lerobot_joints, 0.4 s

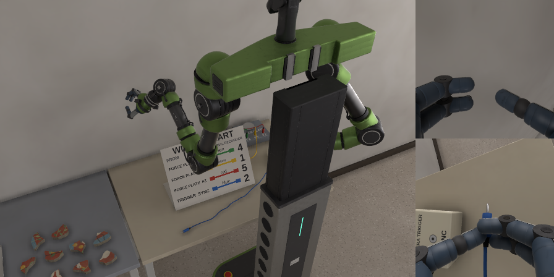R joints -53 -44 119 -53 -81 -106, 204 -261 102, 2 -40 -92, -95 27 -14, 0, tips 0 -7 128, 12 1 128, -12 11 132. L joints 5 12 120 -42 -101 -27, 622 387 432, 83 43 -35, -55 55 -63, 22, tips 0 20 129, 12 -19 131, -12 -19 130. Torso joints 755. Base. Camera -890 757 1487, 68 -35 -65, -48 -88 -3
{"right_j1.pos": -53.4, "right_j2.pos": -44.3, "right_j3.pos": 119.1, "right_j4.pos": -53.2, "right_j5.pos": -81.3, "right_j6.pos": -105.9, "right_grip.pos": 0, "right_thumb_x.pos": 0.0, "right_thumb_y.pos": -7.2, "right_thumb_z.pos": 128.3, "right_index_x.pos": 11.5, "right_index_y.pos": 0.9, "right_index_z.pos": 127.5, "right_middle_x.pos": -11.5, "right_middle_y.pos": 11.4, "right_middle_z.pos": 132.1, "left_j1.pos": 4.8, "left_j2.pos": 11.6, "left_j3.pos": 119.8, "left_j4.pos": -41.7, "left_j5.pos": -100.9, "left_j6.pos": -26.8, "left_grip.pos": 18, "left_thumb_x.pos": 0.0, "left_thumb_y.pos": 20.2, "left_thumb_z.pos": 129.4, "left_index_x.pos": 11.5, "left_index_y.pos": -19.5, "left_index_z.pos": 130.6, "left_middle_x.pos": -11.5, "left_middle_y.pos": -19.4, "left_middle_z.pos": 130.3, "t1.pos": 755.4, "forward.pos": 0.0, "left.pos": 0.0, "turn_left.pos": 0.0}

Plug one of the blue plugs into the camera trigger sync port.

{"right_j1.pos": -46.9, "right_j2.pos": -47.7, "right_j3.pos": 121.7, "right_j4.pos": -61.7, "right_j5.pos": -79.6, "right_j6.pos": -81.2, "right_grip.pos": 0, "right_thumb_x.pos": 0.0, "right_thumb_y.pos": 8.0, "right_thumb_z.pos": 117.3, "right_index_x.pos": 11.5, "right_index_y.pos": -7.0, "right_index_z.pos": 121.9, "right_middle_x.pos": -11.5, "right_middle_y.pos": -9.0, "right_middle_z.pos": 116.6, "left_j1.pos": 4.8, "left_j2.pos": 11.7, "left_j3.pos": 119.7, "left_j4.pos": -41.7, "left_j5.pos": -101.0, "left_j6.pos": -26.8, "left_grip.pos": 18, "left_thumb_x.pos": 0.0, "left_thumb_y.pos": 21.0, "left_thumb_z.pos": 129.6, "left_index_x.pos": 11.5, "left_index_y.pos": -19.5, "left_index_z.pos": 130.7, "left_middle_x.pos": -11.5, "left_middle_y.pos": -20.1, "left_middle_z.pos": 130.2, "t1.pos": 755.4, "forward.pos": 0.1, "left.pos": 0.0, "turn_left.pos": 0.0}
